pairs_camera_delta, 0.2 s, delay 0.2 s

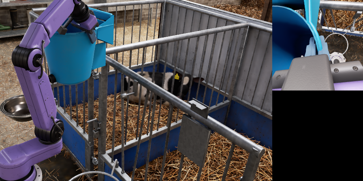R -173 -203 1153, 16 49 86, 82 42 -39, 8. Camera 1725, 7 -89 -46

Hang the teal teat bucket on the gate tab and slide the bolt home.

position x=+62 y=+40 z=-72 rotation rx=+0.3 ry=+2.1 rz=+1.1 grip=-8
